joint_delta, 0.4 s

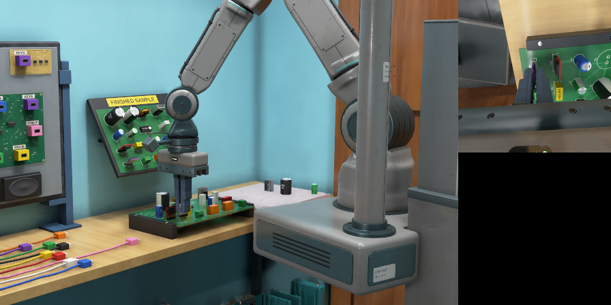R joints -16 30 25 124 -25 31 -45, 387 247 53, 0 0 -100, 97 25 0, 4. Torso joints 510. Base. Camera -937 1014 407, 82 -55 -15, -56 -83 0

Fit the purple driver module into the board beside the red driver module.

R494511491500491489506496 B500500500
